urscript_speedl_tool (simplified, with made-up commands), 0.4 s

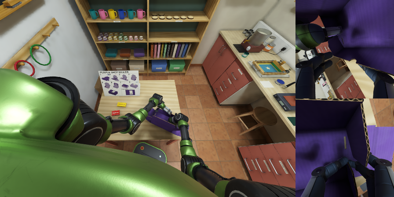R 252 997 267, 18 98 -9, 89 -20 -41, 6, tips 0 -1 140, 12 33 146, -12 12 144. L 203 927 379, 66 64 -40, -37 73 57, 60, tips 0 39 146, 12 -38 146, -12 -38 147. Base. Camera 1812, 0 86 50, 100 0 0

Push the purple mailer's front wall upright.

right: speedl(in_tool([0.000, 0.000, 0.000, 0.00, 0.00, 0.00]), a=5)
right: rq_move(255)
right: set_thumb([0.000, 0.000, 0.000])
right: set_index([0.000, 0.000, 0.000])
right: set_middle([0.000, 0.000, 0.000])
left: speedl(in_tool([0.014, -0.009, -0.003, 0.00, 0.00, 0.00]), a=5)
left: rq_move(133)
left: set_thumb([0.000, 0.000, 0.000])
left: set_index([0.000, 0.000, 0.000])
left: set_middle([0.000, 0.000, 0.000])
set_base([0.000, 0.000, 0.000])
